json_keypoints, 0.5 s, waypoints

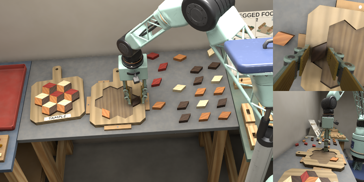R 558 578 850, 0 1 -100, 0 100 1, 46. Base. Camera -634 521 2285, 65 3 -76, -3 -100 -6
{"arm": {"points": [557.8, 577.2, 969.5, 557.6, 544.9, 849.3, 557.6, 611.2, 849.7]}, "base": [0.0, 0.0, 0.000]}

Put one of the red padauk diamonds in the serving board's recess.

{"arm": {"points": [606.2, 536.6, 999.5, 602.1, 503.6, 879.5, 610.6, 569.4, 879.5]}, "base": [0.0, 0.5, 0.000]}
